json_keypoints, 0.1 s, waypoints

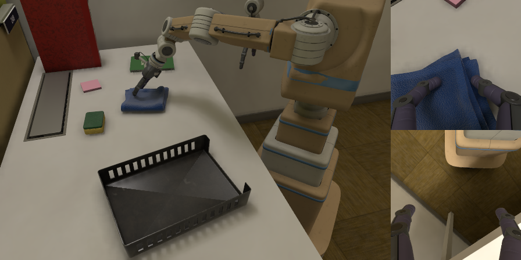R 335 -155 73, 0 0 -100, 0 100 0, 126, tips 0 -74 146, 0 74 147. L 648 248 29, 50 22 -84, 25 -96 -11, 48, tips 0 33 146, 0 -32 147. Camera -76 1031 672, 39 -67 -64, -86 -50 0
{"right": {"points": [335.5, -154.6, 192.7, 335.3, -227.8, 72.8, 335.1, -81.7, 72.6], "thumb": [0.0, -74.4, 146.1], "index": [0.0, 73.7, 146.7]}, "left": {"points": [587.6, 221.4, 128.9, 656.3, 215.1, 25.0, 639.5, 280.4, 32.1], "thumb": [0.0, 32.6, 145.8], "index": [0.0, -31.8, 146.6]}}

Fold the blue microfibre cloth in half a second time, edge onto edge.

{"right": {"points": [335.4, -154.2, 192.7, 335.3, -227.4, 72.8, 335.2, -81.3, 72.6], "index": [0.0, 73.6, 146.8]}, "left": {"points": [586.5, 226.9, 129.4, 648.9, 243.2, 27.7, 643.9, 262.5, 29.7], "thumb": [0.0, 6.9, 137.7], "index": [0.0, 4.7, 132.9]}}
